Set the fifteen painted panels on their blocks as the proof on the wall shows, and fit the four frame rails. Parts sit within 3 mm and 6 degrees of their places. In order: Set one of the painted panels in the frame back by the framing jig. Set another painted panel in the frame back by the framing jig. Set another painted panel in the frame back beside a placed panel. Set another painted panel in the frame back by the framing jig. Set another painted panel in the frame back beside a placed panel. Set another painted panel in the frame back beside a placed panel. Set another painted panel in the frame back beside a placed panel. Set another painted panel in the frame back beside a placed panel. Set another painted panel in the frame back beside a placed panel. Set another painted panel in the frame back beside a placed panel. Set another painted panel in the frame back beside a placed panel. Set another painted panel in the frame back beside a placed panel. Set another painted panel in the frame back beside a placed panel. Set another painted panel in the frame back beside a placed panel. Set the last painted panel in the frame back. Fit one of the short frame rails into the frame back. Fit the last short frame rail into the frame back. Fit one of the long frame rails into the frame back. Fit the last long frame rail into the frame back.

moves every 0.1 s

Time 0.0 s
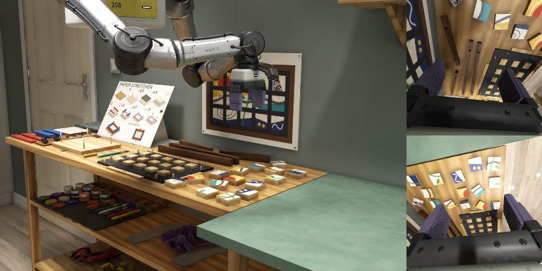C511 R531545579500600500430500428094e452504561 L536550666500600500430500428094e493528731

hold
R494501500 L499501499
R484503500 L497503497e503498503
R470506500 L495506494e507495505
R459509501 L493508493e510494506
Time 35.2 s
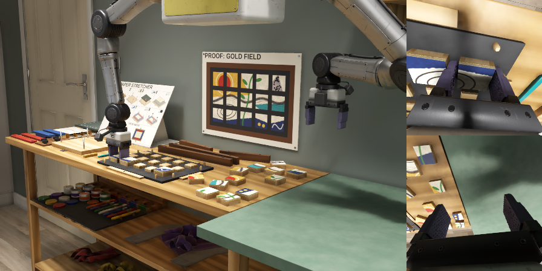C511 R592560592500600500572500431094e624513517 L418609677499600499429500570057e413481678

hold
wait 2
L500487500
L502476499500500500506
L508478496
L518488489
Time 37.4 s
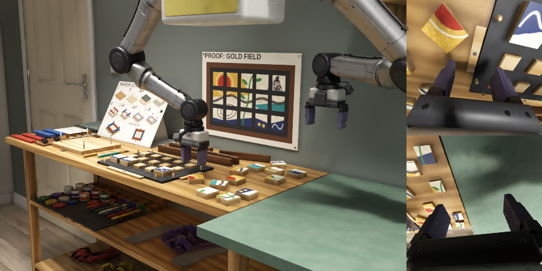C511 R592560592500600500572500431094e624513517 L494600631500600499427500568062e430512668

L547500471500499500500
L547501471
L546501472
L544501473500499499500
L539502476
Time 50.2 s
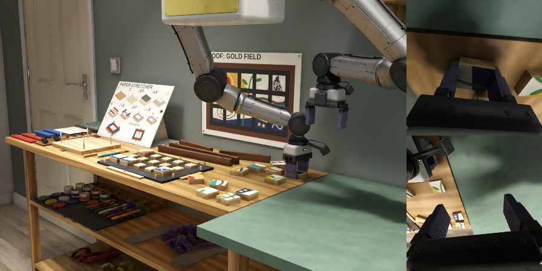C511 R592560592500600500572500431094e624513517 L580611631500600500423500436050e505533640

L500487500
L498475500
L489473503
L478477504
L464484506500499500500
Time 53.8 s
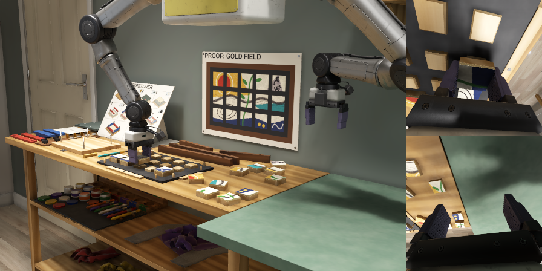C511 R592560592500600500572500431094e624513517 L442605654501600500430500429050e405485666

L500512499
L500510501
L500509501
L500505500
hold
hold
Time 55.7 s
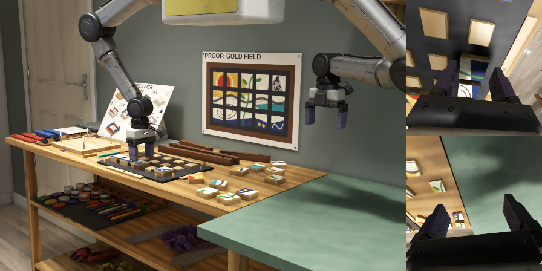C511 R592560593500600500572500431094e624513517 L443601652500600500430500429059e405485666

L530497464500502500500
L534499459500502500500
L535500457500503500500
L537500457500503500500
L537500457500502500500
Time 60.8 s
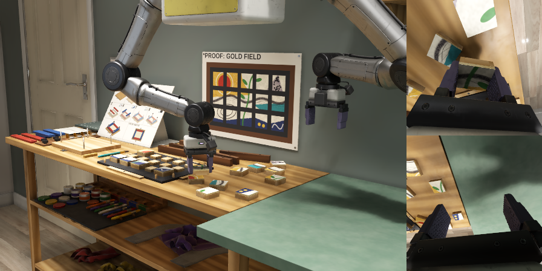C511 R592560592500600500572500431094e624513517 L496598598501600500401501483049e429525641

L472500545500518500500
L472500544500518501500
L473500544500517501500
L473501544500517500500
L472501544500517500500
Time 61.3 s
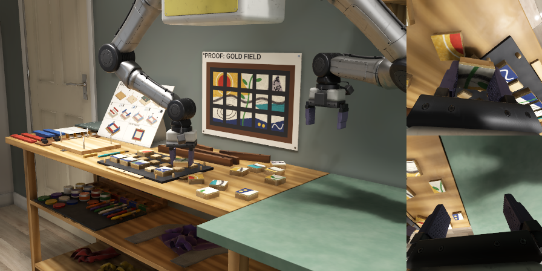C511 R592560592500600500572500431094e624513517 L480598624500600500402500519049e422509662

L472500544500517500500
L472500544500517500500
L473500545500518500500
L472501545500518500500
L473501544500517500500
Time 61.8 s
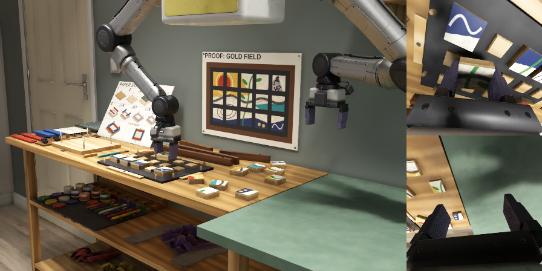C511 R592560592500600500572500431094e624513517 L465598648500600500414500550049e417491676

L474502541500516500500
L476504537500515500500
L482505529500511500500
L489504519501507500500
L495503509501504500500
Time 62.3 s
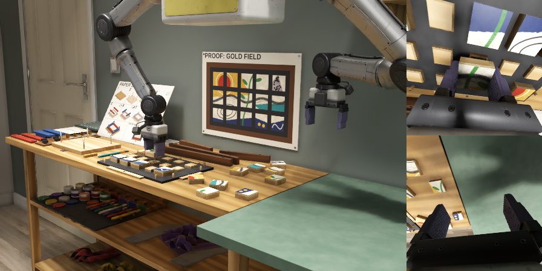C511 R592560592500600500572500431094e624513517 L453600665500600500428500569049e416483681

L498501502
hold
hold
L500508500
L500516499499500501500
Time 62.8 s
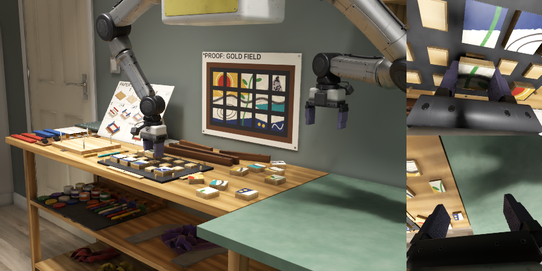C511 R592560592500600500572500431094e624513517 L453602666500600500429500570049e417484680

L501516498
L501512499
L499510501
L500509500
hold
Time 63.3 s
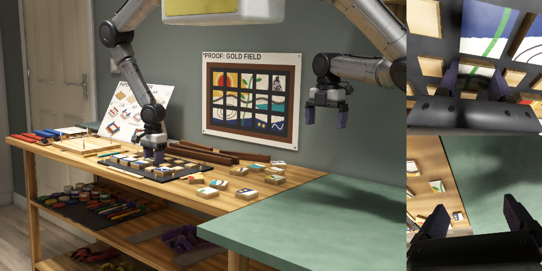C511 R592560592500600500572500431094e624513517 L453609666500600499429500570049e419489679

L500501500
hold
hold
L500500500500500500510
L500500500500500500507
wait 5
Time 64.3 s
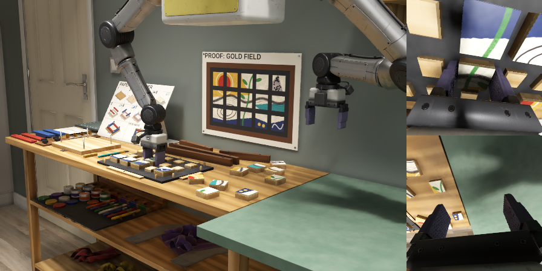C511 R592560592500600500572500431094e624513517 L453609666500600499429500570056e419489679

L500487500
L501476499500500500506
L506478493500498500500
L514488484500496500500
L523495472500495500500
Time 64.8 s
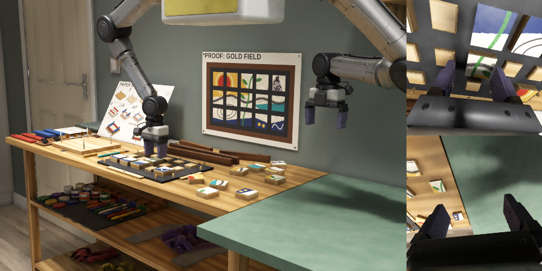C511 R592560592500600500572500431094e624513517 L456601662499600499427500568062e417485680

L530498466500493500500
L534499461500492500500
L535500459500491500500
L536500459500491499500
L536500459500492500500
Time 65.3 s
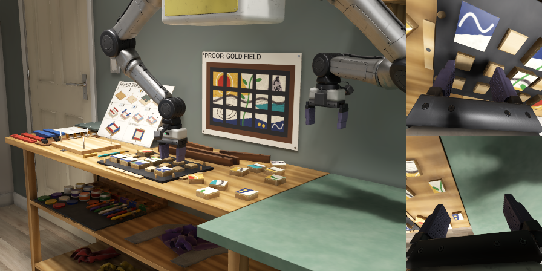C511 R592560592500600500572500431094e624513517 L474600642500600500417500556062e422499674

L535500459500492500500
L536500458500491500500
L535500458500491500500
L535500459500491500500
L535500460500492500500
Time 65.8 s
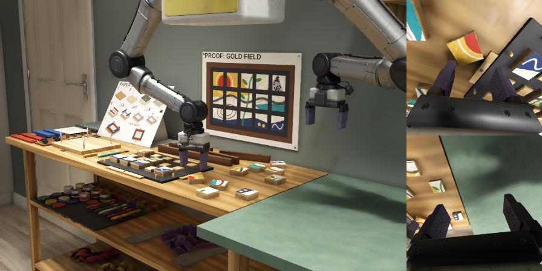C511 R592560592500600500572500431094e624513517 L493600620500600500409500542062e432517661

L535501459500492500500
L534502461500492500500
L530502465500493500500
L523502474500495500500
L515503483500496499500
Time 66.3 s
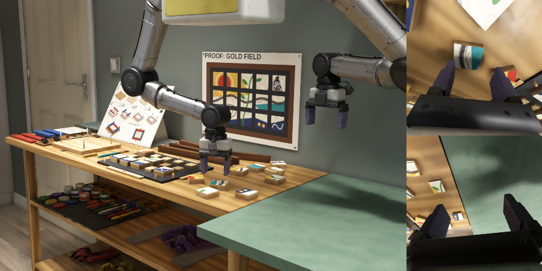C511 R592560592500600500572500431094e624513517 L509601602500600500405500530062e445531645

L507502492
hold
L500500500
hold
L500502500
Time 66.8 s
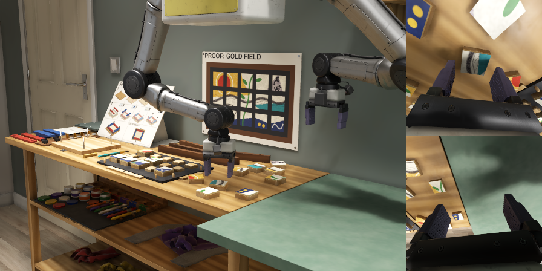C511 R592560592500600500572500431094e624513517 L512601599501600500404501528062e447532643

L500511500
L500521500
L500522499
L500517500500500501460
L500510500500500501460
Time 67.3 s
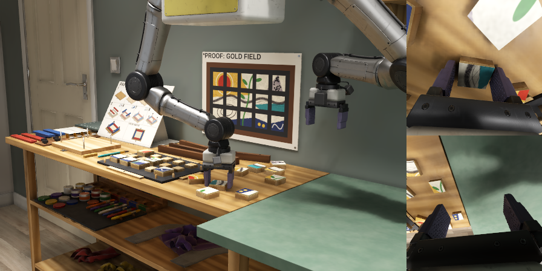C511 R592560592500600500572500431094e624513517 L512611599500600500404500528062e449533641

L500504500500500500460
hold
L499500500500500500460
L500500500500500500460
L500500500500500500490
L500500500500500500490
L500500500500500500490
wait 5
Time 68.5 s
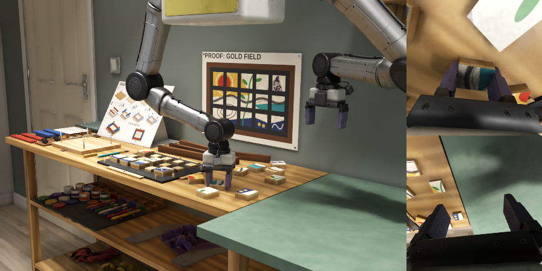C511 R592560592500600500572500431094e624513517 L511611599500600500404500528050e449533641

L500488500
L499475501500499500500
L494473508500496500500
L487477516500492500500
L479484525500486500500
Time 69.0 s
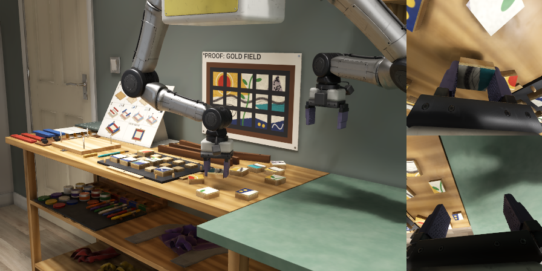C511 R592560592500600500572500431094e624513517 L509601602500600500402500522050e443530645

L473490533500482500500
L469496537500480500500
L468499539500479500500
L467500539500478500500
L467500540501478500500
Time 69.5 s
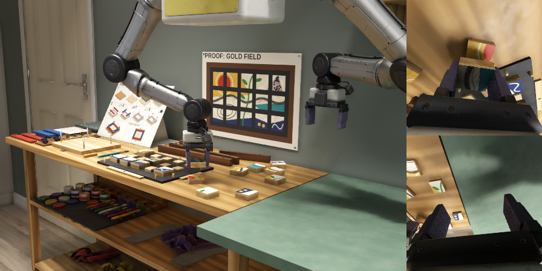C511 R592560592500600500572500431094e624513517 L494598619500600499401500489050e426517654

L467500540501478500500
L468500539500478500500
L467501539500479501500
L468502539500479500500
L470502537500479500500
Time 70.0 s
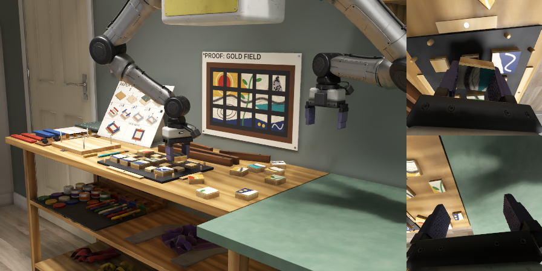C511 R592560592500600500572500431094e624513517 L475598642500600500416500446050e414501662

L472503533500482500500
L479505525500487500500
L486505517500491500500
L493503508
L498501502500498500500
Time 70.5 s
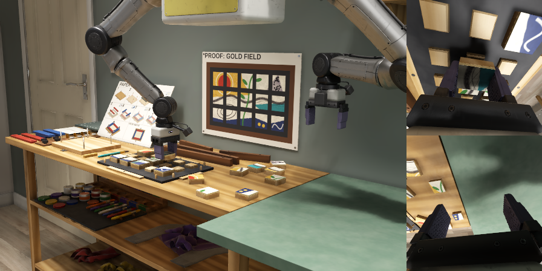C511 R592560592500600500572500431094e624513517 L465600654500600500430500429050e410494665

hold
hold
L500508500
L500516500
L500516499
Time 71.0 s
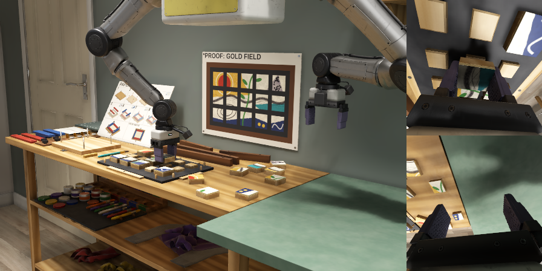C511 R592560592500600500572500431094e624513517 L465604654500600499430500428050e411497664

L501512500
L500510501
L500509500
L500505499
hold
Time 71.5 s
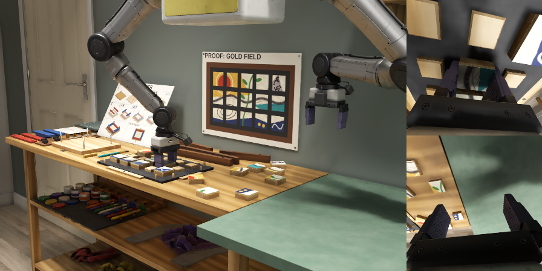C511 R592560592500600500572500431094e624513517 L465609654500600500430500428050e413500662

hold
L500500500500500500510
L500499500500500500506
hold
hold
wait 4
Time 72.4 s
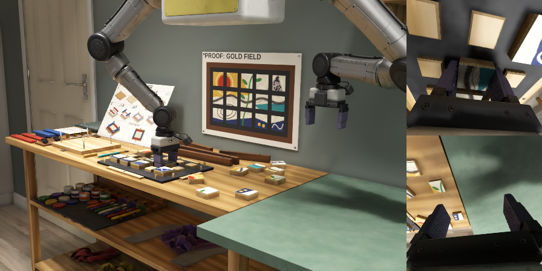C511 R592560592500600500572500431094e624513517 L465609654500600500430500428056e413500662

L500488500
L501476499500500500506
L504479492
L509488482500501500500e496503492
L515495469e499513484
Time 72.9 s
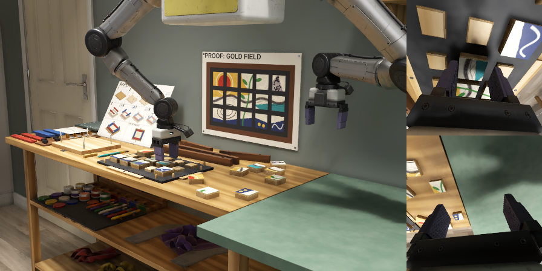C511 R592560592500600500572500431094e624513517 L467601650500600500430500429056e410497663

L518497461500501500500
L521499457500502500500
L523500454
L523500454500501500500
L523500454500502500500
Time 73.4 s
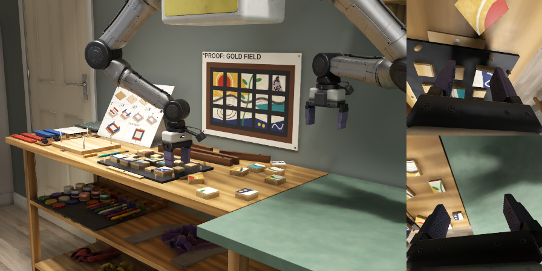C511 R592560592500600500572500431094e624513517 L477600630500600500428500430062e413509650

L522500454
L522500454500502500500
L522500454
L523501454500501500500
L523501454500502500500
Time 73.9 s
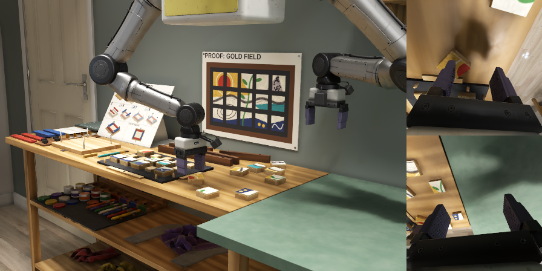C511 R592560592500600500572500431094e624513517 L490600603500600500426500433062e421522632

L522501454
L521501457500501500500
L519502461500501500500
L514503471500502500500
L509503481
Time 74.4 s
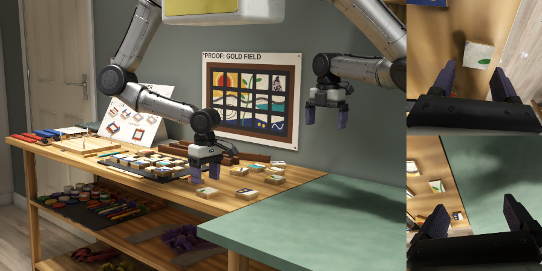C511 R592560592500600500572500431094e624513517 L501601581500600500424500435062e431529616

L504502491
hold
L500500500
L500500500
L500502500
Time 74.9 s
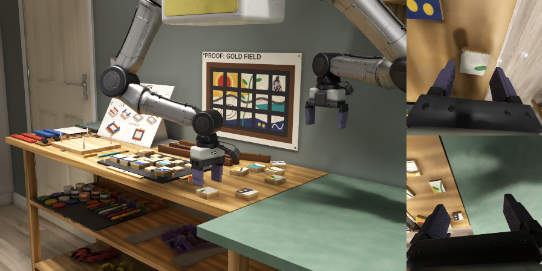C511 R592560592500600500572500431094e624513517 L502602579500600500424500435062e433530614

L500511500
L501519501
L501520500
L501517500500500500460
L500511500500500500460
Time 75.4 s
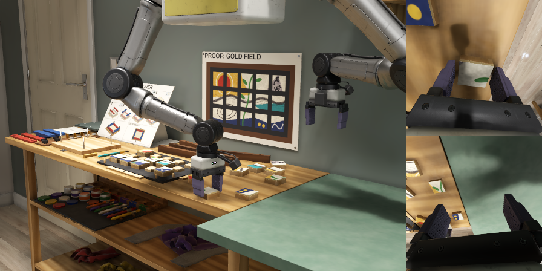C511 R592560592500600500572500431094e624513517 L502609579500600500424500435062e436531613

L500505501500499500460
hold
L500500499500500500460
L500500499500500500490
L500500500500500500490
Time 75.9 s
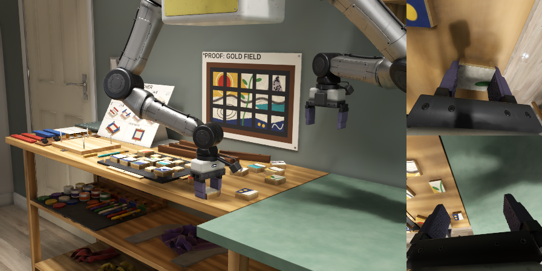C511 R592560592500600500572500431094e624513517 L503611579500600500424500435049e436532613

L500499500500500500490
hold
L500500500
hold
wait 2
L500487500
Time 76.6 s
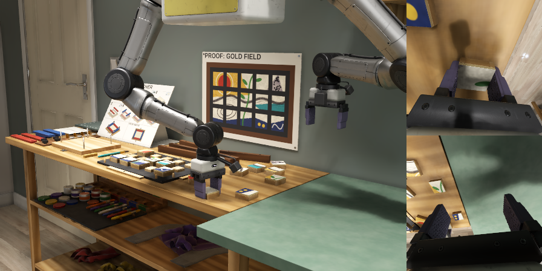C511 R592560592500600500572500431094e624513517 L503611579500600500424500435049e436532613

L499475502500501500500
L496473510500505500500
L494477521500510500500
L491484535500517500500
L487490545500522500500
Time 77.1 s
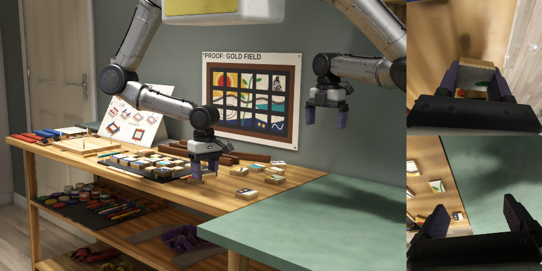C511 R592560592500600500572500431094e624513517 L500599587500600500415500447049e430529623

L485496551500524500500
L484499553500525500500
L485500553500526500500
L485500553500526500500
L485500553500526500500
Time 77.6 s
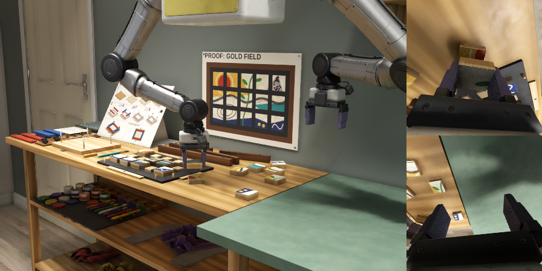C511 R592560592500600500572500431094e624513517 L491598618500600500400500496049e426519652

L484500554500526500500
L484500554500526500500
L484500553500525500500
L485501553500525500500
L485502552500526500500
